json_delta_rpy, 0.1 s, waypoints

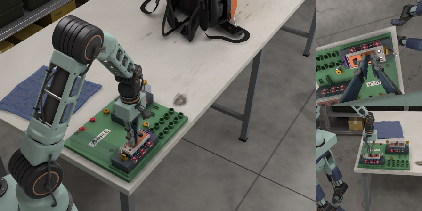R 401 167 972, 1 -1 -100, -92 -40 0, 11. Base. Camera -101 -791 2066, 40 64 -66, 84 -54 0

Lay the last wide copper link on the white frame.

{"arm": {"position": {"x": 0.1, "y": 0.0, "z": 0.1}, "rotation": {"roll": 0.2, "pitch": 0.3, "yaw": -0.7}, "grip": 0.15}, "base": {"forward": 0.3, "left": 0.0, "turn_left": 0.0}}
